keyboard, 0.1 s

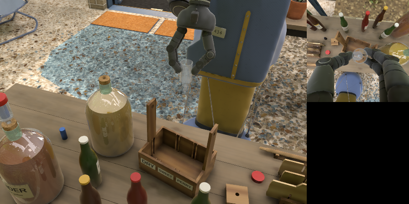R 103 452 696, -15 88 -44, -95 0 32, 26, tips 0 -23 175, 15 25 178, -15 26 178. Base. Camera 1560, 0 65 76, 100 0 0

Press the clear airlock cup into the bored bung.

> a22 r5 w10 e2 x15
